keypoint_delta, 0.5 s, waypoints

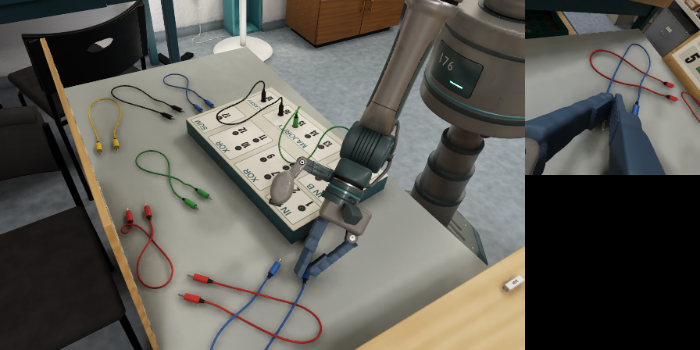R 92 619 391, -42 68 -60, -90 -23 37, 1. Base. Camera 1402, 2 70 72, 100 -3 0

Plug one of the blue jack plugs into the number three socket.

R496486503531503487500494491 B500500500
